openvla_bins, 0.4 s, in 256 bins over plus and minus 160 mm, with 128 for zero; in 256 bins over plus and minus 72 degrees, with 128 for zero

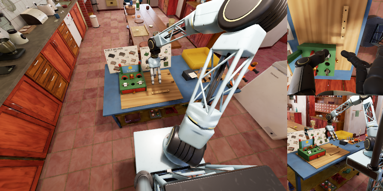R 83 -199 886, 0 57 82, 19 81 -56, 37, tips 0 -31 175, 30 124 157, 0 29 178, -30 124 157. Base. Camera 860, 0 -57 -82

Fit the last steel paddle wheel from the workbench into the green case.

done
